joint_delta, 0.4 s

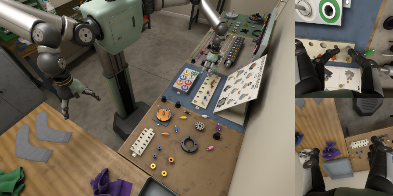R joints 17 131 -13 130 -68 34 36, 325 -455 1268, 0 0 -100, 0 100 0, 126, tips 0 -75 145, 23 74 147, 0 74 147, -23 74 147. L joints 93 62 -119 85 -62 7 34, 509 454 973, 0 -6 -100, -18 98 -6, 20, tips 0 20 145, 23 -101 131, 0 -18 147, -23 -102 129. Torso joints 898. Base. Camera 822 -515 1789, -46 42 -78, 73 68 -6

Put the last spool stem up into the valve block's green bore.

R502500499501500500500500 L492466499419500528462501t500500500i500498498m500500500r500500500 B500500500
